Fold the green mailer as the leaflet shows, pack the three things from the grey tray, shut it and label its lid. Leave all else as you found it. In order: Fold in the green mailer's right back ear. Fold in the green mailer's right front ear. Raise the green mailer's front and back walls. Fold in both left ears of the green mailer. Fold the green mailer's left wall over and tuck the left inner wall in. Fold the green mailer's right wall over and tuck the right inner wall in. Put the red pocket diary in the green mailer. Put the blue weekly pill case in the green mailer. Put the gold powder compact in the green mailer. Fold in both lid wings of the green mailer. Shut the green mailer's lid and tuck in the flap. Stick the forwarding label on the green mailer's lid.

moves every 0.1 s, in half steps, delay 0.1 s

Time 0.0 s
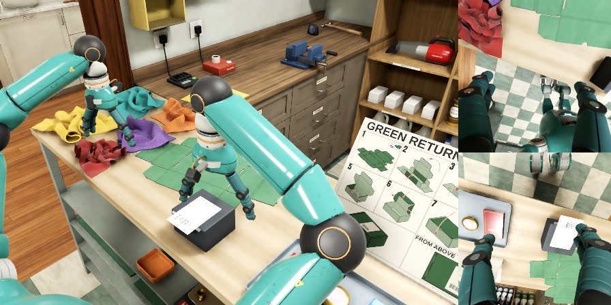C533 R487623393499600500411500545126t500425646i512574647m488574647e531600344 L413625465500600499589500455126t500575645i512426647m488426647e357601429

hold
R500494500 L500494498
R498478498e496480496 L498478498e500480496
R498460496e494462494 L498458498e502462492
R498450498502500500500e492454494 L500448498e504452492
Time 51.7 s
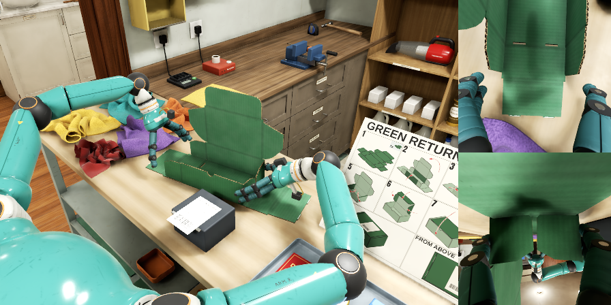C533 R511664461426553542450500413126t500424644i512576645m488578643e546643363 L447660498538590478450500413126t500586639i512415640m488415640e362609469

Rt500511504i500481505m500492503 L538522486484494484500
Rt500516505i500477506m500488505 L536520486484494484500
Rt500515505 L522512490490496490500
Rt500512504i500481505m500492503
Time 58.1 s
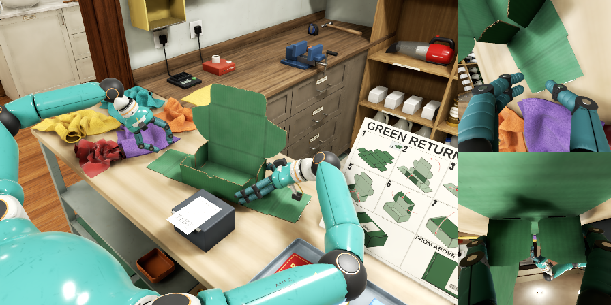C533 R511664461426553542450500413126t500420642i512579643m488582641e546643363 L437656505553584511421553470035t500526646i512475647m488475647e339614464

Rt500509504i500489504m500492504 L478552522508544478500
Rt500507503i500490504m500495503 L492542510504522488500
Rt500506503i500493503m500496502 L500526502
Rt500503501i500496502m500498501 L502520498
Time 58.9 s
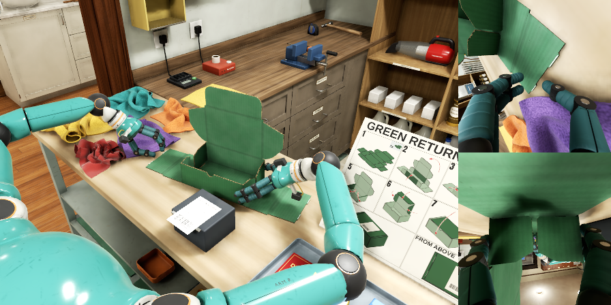C533 R511664461426553542450500413126t500422643i512578644m488580643e546643363 L431667510567574500426567501029t500521643i512475647m488475647e333622463

Ri500499500 Lt500510503
Rt500501501i500500501 Lt500511503
Rt500501501 Lt500512503
Rt500503502i500498501 Lt500513503
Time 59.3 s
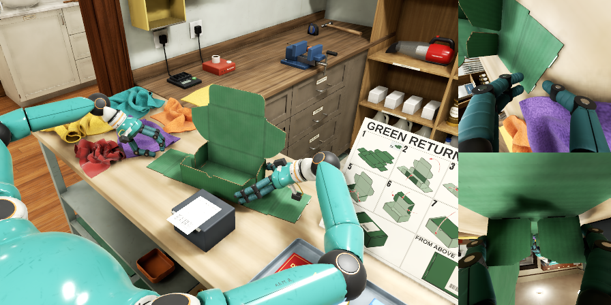C533 R511664461426553542450500413126t500418641i512579643m488583641e546643363 L431666510567574500426567501030t500521644i512475647m488475647e333622463

R500498500t500503502 Lt500514504
Ri500498500 Lt500514504
Lt500515504
Rt500504502i500497501m500497502 Lt500515503
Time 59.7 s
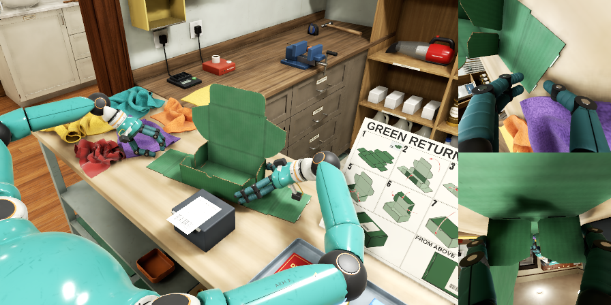C533 R511664461426553542450500413126t500417642i512580643m488583641e546643363 L432666510567574500426567501031t500523644i512475647m488475647e333622463

Rt500505502i500496502m500496502 Lt500516503
Rt500508503i500494502m500493503 L502516498t500516503
Rt500513505i500490504m500489505 L516512494t500517503
Rt500518507i500484506m500484506 L532508490498502502500t500517503
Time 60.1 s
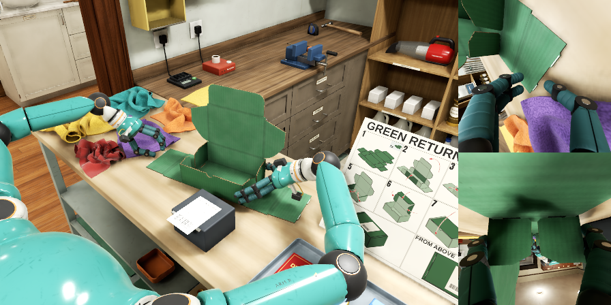C533 R511664461426553542450500413126t500420642i512578644m488582642e546643363 L432666510568574500426568501033t500524645i512475647m488475647e333622463

Rt500520507i500482506m500484506 L536508486t500516503
Rt500515505i500487505m500490504 L528512486
Rt500511504i500490504m500493503
Rt500506503i500492503m500496502 L512518490t500509502
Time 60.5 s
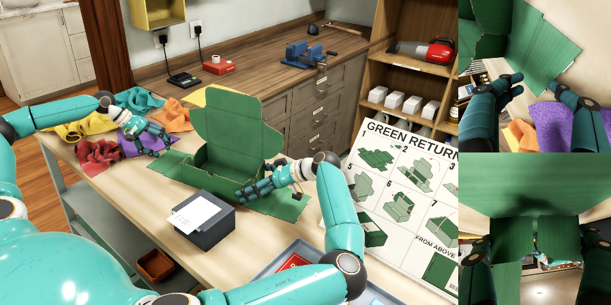C533 R511664461426553542450500413126t500425645i512577645m488577644e546643363 L437664508567574500426567502040t500532646i512475647m488475647e336622465

Rt500503501i500494502m500498501 L510516492t500508502
Rt500501500i500496501m500499500 L510510492t500507502
Rt500501500i500497501m500501499 L512504492t500505502
Rt500499500i500498501m500502499 L510498490t500503501
